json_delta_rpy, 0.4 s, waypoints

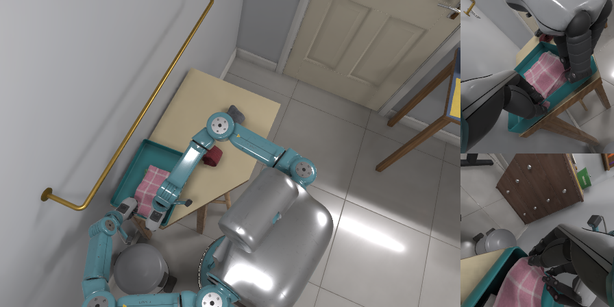R 427 122 857, 28 -8 -96, -17 98 -13, 0, tips 14 39 126, 22 53 126, 4 54 125. L 519 139 836, 2 -10 -99, -24 97 -11, 2, tips 15 -33 125, 22 -50 125, 4 -50 125. Base. Camera 120 271 2213, 16 -38 -91, -81 -57 10

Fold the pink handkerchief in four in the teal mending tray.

{"right": {"position": {"x": 1.1, "y": 1.0, "z": 1.4}, "thumb": {"thumb_x": 1.0, "thumb_y": 12.0, "thumb_z": -4.0}, "index": {"index_x": -1.0, "index_y": -8.0, "index_z": -3.0}, "middle": {"middle_x": 0.0, "middle_y": -3.0, "middle_z": -1.5}}, "left": {"position": {"x": -1.0, "y": 2.4, "z": -0.5}, "rotation": {"roll": 0.0, "pitch": 0.1, "yaw": -0.1}, "grip": 0.00, "thumb": {"thumb_x": 1.0, "thumb_y": -13.5, "thumb_z": -3.5}, "index": {"index_x": -1.5, "index_y": 5.0, "index_z": -2.0}, "middle": {"middle_x": 0.0, "middle_y": 1.0, "middle_z": -0.5}}, "base": {"forward": -0.1, "left": -0.2, "turn_left": 0.0}}
